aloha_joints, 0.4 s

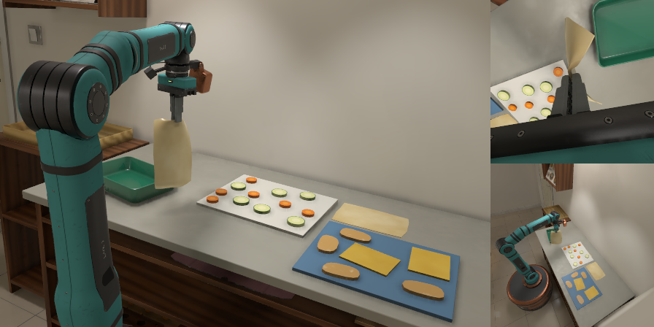R joints -12 -11 99 0 93 26, 526 97 276, 0 -1 -100, 25 97 -1, 3. Camera -574 -574 600, 87 35 -33, 40 -92 7
[-0.208, -0.198, 1.724, -0.005, 1.616, 0.455, 0.03]

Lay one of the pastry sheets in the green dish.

[-0.236, -0.198, 1.781, -0.005, 1.560, 0.485, 0.03]
